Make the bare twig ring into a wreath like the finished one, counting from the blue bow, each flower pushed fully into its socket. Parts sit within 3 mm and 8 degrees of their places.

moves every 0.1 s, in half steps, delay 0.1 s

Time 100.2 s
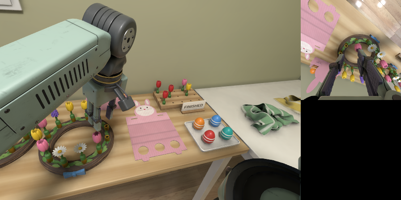C536 R476576333480597517435500424036e455537241

R578484581500512500500
R579494580500514500500
R579498580503516499500e502492608
R579500580503518499500e501512614
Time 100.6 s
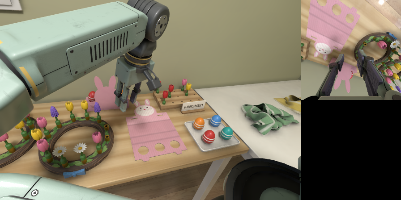C536 R492573350482597518428499431036e455531264

R577502579501520498500e512508611
R579500580500522500500e523496606
R577500579502522501500e530490596
R579500580503524499500e534498597
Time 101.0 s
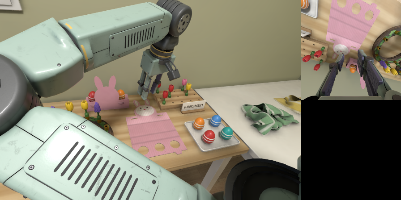C536 R508573366485597520418499442036e459531286

R580502582503524499500e534524606
R579504580500522500500e539528605
R578504581500522500500e548518596
R579504580502520501500
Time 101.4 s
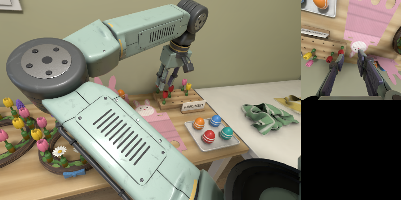C536 R527574385489597522409499458036e468534308

R579506580503520499500
R578510581503518499500
R576512580503514499500
R575516578503512499500
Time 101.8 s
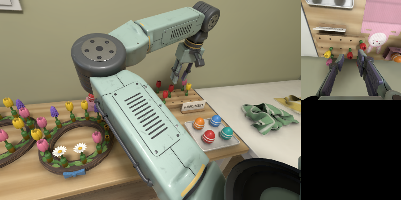C536 R543576402492597524405500469036e482535324

R572520574503510499500
R558526563
R545528549502502501500
R527530531
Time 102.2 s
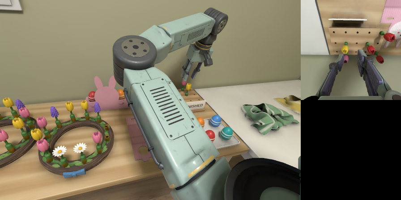C536 R554581413493597524404500472036e496538335

R513526518
R504516506
R501504503
hold
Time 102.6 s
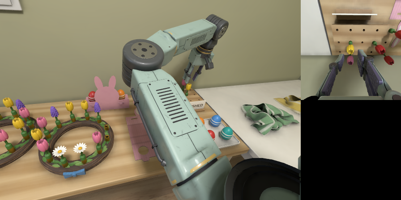C536 R556584415492597525404500473036e498540337

hold
R498510499
R500522500
R500536500
R499542502
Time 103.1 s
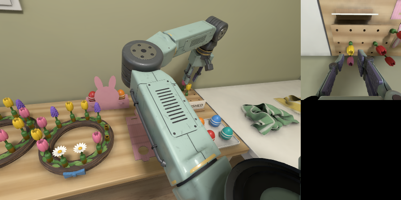C536 R556587415492597525404500473036e497542337

R500542500
R500536500
R500528500
R500520500500500500485
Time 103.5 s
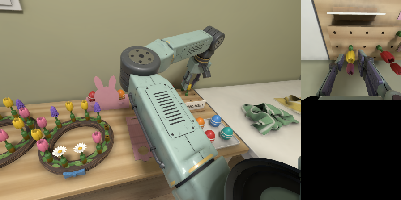C536 R556596416492597525404500472036e496545338

R500510500
hold
hold
hold
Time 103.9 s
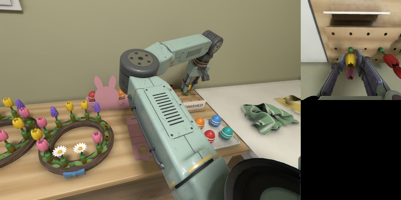C536 R556597416492597525404500472024e496546338

hold
R501500498500500500496
hold
R500500500
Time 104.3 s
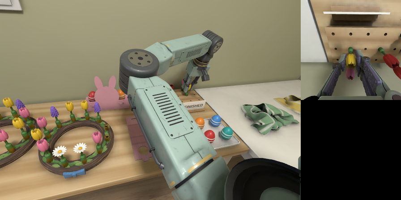C536 R556597415492597525404500472024e495546338

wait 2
R500486500
R500468500
R496444496
R488430487
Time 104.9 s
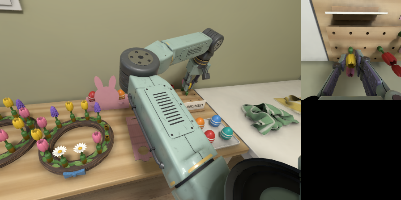C536 R556593415493597525404500473024e496543337

R468424470500498500500
R447430454500496500500
R431448441498490499500
R426464434498486499500
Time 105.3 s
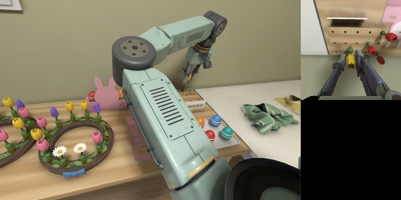C536 R548578408492596526404500471024e488535329

R422476428498482499500e433488437
R419482426498476499500e435492434
R419490426497472501500
R417494425497470501500
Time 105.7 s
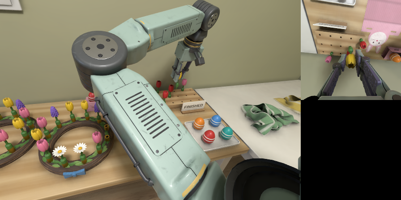C536 R532573393489596524410501457024e474533315

R419496426498468499500
R416498427500466500500
R417500425497464501500
R419502426497464501500
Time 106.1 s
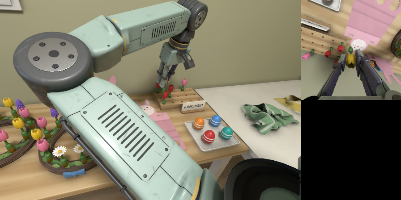C536 R515572378484596521422501438024e464532298

R419502426497464501500
R417502425500466500500
R417502425500468500500
R417504425498470499500
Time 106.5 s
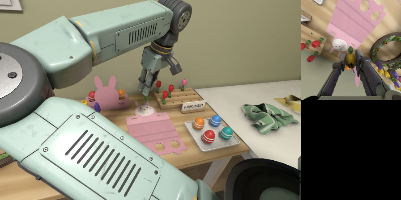C536 R498572362479596517439501421024e457532279

R420510427497476501500
R420516427497478501500
R425524431500484500500
R429532436500488500500
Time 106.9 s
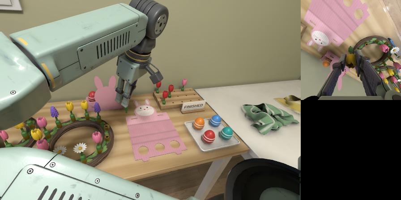C536 R482575347477597512454500411024e453537260

R445540450
R462544465497496501500e498518450
R479540480e506496465
R489532490e505492476
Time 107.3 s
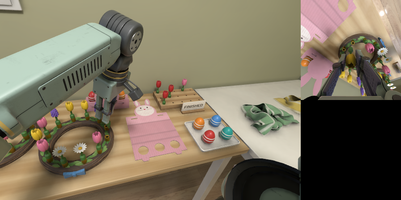C536 R471583337477597511458500409024e452541248

R497518496
hold
hold
hold
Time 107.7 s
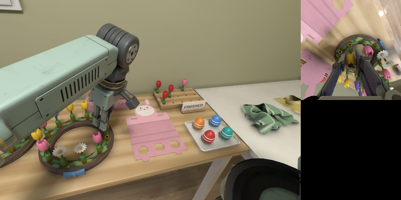C536 R471587337476597511458500409024e452541247

R499506502
R501516503
R502522501
R502524501
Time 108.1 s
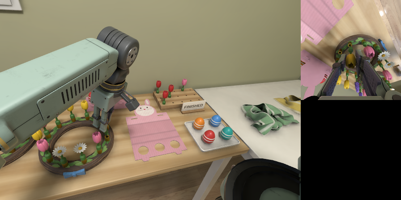C536 R471589337476597510458499409024e452542247

R500524500
R500522500
R498518499
R498512499
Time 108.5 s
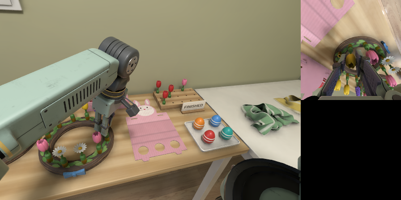C536 R471594337477597511458500409024e451544247

R498508499500500500500
hold
hold
R500504500500500500510
R500504500500500500509
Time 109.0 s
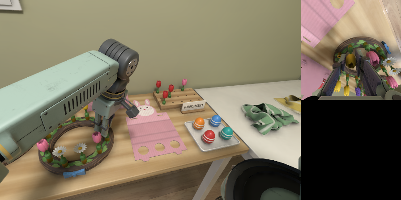C536 R471594337476597511458500409024e451544247

R500502500
R500496500
R500494500
R500490500
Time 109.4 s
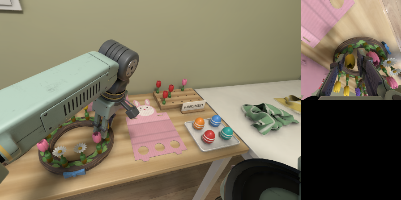C536 R471594337476597511458500409033e451544247

R500474500
R502454501
R507436508500500500503
R519432521
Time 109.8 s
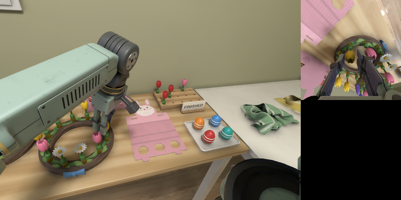C536 R471585338477597511458500409034e453540248

R541456547500504500500
R564484570500508500500
R576500585500514500500
R578500586500518500500
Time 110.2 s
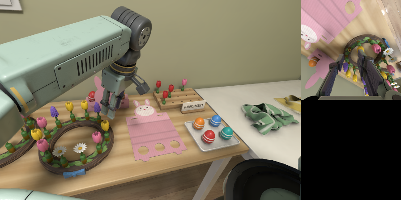C536 R481579348477597512454500411036e454533264

R580500587500524500500
R580500587500528500500
R580500587500530500500
R579500584503532499500
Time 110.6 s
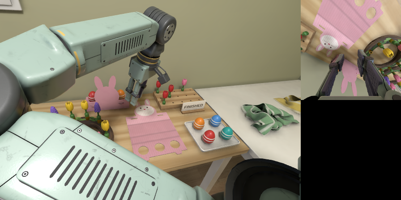C536 R497579366479597515439499421036e459531286

R579502584503534499500
R578502586503536499500
R578500586500536500500
R578502586500534500500
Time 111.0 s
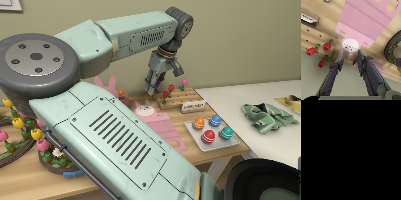C536 R514579384484597520422500438036e468532306

R576502585503532499500
R580504587503532499500
R578504586503530499500
R578504586503528499500
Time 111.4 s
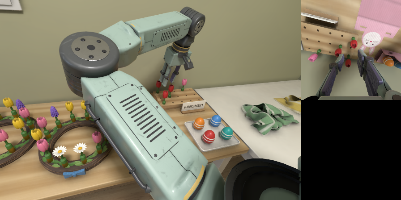C536 R530580402489597523410500457036e481535322

R575508582502522501500
R572510579502516501500
R564512570502510501500
R551512559503506499500
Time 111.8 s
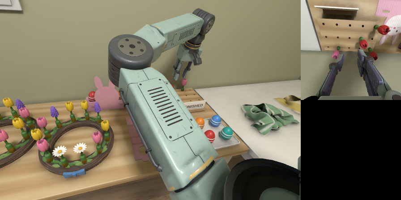C536 R546581419492597524404499471036e497538336

R533514541503504499500
R518516527
R507512513
hold
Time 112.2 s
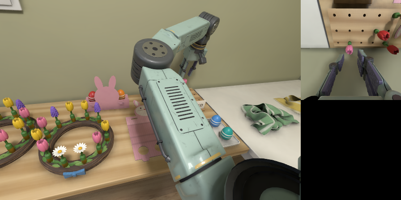C536 R553584427493597525404500473036e504540340

hold
hold
R500510500
R500522500
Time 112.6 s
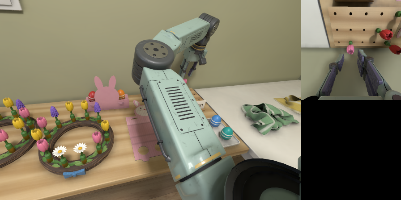C536 R553584427493596525404500473036e504541340

R498534499
R498542499
R500542500
R500538500
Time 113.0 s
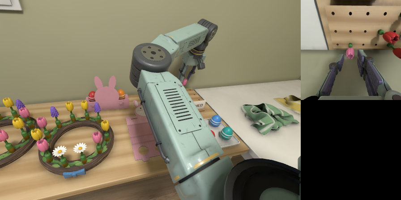C536 R553593427493596525404500473036e502544340

R500528500
R500520500500500500485
R500510500
hold
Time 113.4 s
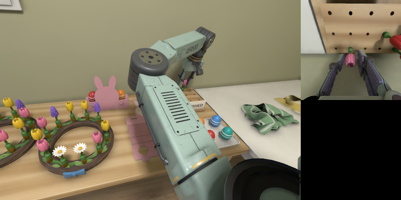C536 R553597427493597525404500473034e501546341

hold
hold
hold
R500500500500500500496
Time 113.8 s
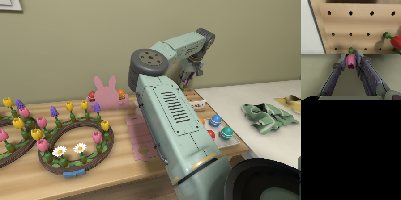C536 R553597427493597525404500473024e501546341

hold
hold
R500486500
R498466499
R496442496
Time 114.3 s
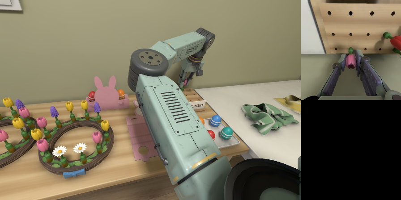C536 R553596427493597525404500473024e502545340

R489426490
R472420475
R452422458500498500500
R437438442498494499500
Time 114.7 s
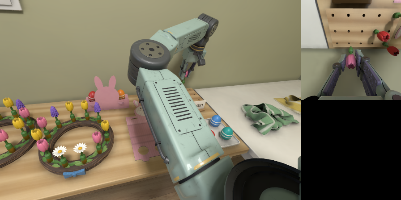C536 R547579422493596526404500472024e498537335

R428454435498492499500
R425470431497490501500
R419478428497486501500
R419486428498484499500
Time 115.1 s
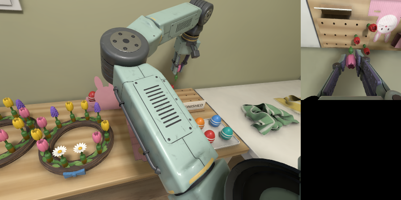C536 R534571409491596525406500467024e483531323

R418490428498482499500e432496430
R417494425498480499500
R419498426497480501500
R419502426497480501500
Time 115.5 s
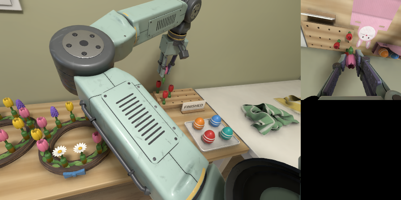C536 R517569394489596524411501455024e470530307

R419504426498478499500
R417506425498478499500
R418508428500480500500
R419510428500482500500
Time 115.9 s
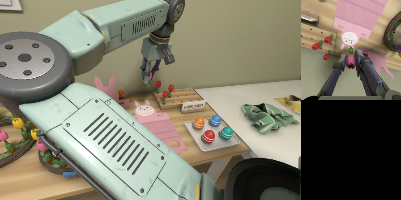C536 R497570376485596522420501441024e460531289

R419512428497482501500
R419516428497484501500
R421520429498488499500
R425528431500490500500
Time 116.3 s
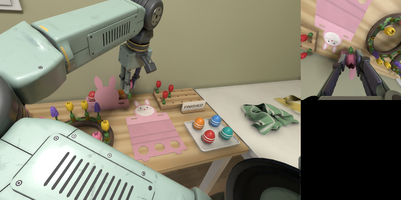C536 R483573363483597519426500433024e454535270

R431536437500492500500
R445544450
R460546464
R477542479
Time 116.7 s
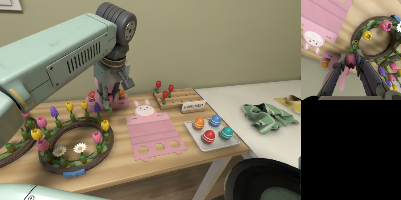C536 R470581351482597519429501430024e451542256

R489534490
R496518498
hold
R500500500
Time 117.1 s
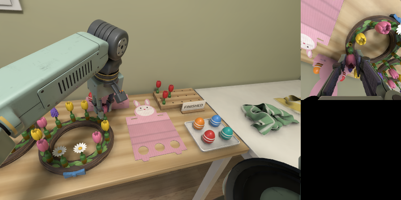C536 R467586349482597519429500430024e450545254

hold
R500502500
R500508500
R499516502
R499522502
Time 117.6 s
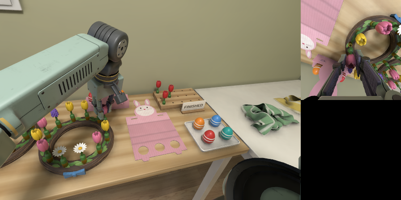C536 R467588349482597519429500430024e450546254

R500524500
R500524500
R500522500
R500518500
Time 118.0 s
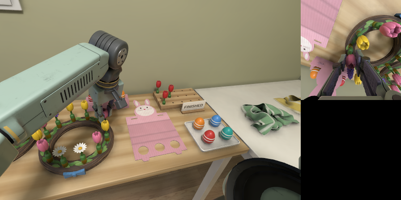C536 R467593350482597519429501430024e449548253

R500512500
R500508500
hold
hold
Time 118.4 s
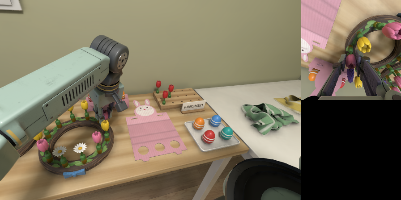C536 R468594350482596519429501430024e449548253

R498504499498500499510
R498502499498500499509
hold
R500496500
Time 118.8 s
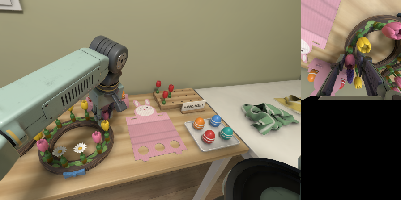C536 R467594349482597518429500430033e449549254

R500494500
R500490500
R500474500
R500454500500500500540
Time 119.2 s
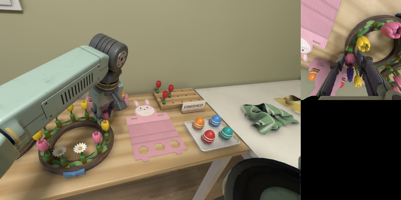C536 R467592349482597518429500430033e450547254

R500428500500500500540
R501410498500500500540
R497396496499500502540
R495388493499498502540
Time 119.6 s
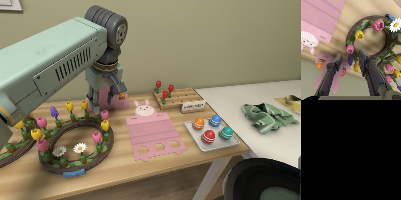C536 R467574349482597518429500430053e452539255

R491392487500498500540
R486398475500498500540
R471420454500494500540
R460444437500490500540
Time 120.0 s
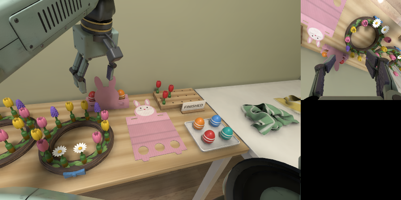C536 R463552342481597518431500427093e456530252

R457476434500490500500
R461496440500490500500
R471510454
R481512470
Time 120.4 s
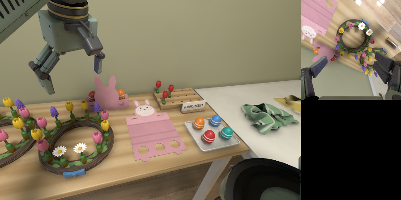C536 R456550331481597517436501424120e457532241

R491510487
hold
hold
hold
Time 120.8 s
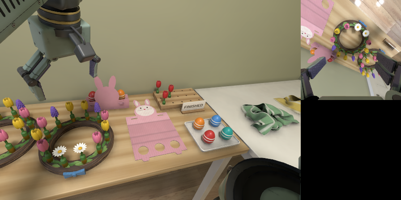C536 R455552330480597517435500424120e457534239

hold
hold
hold
hold
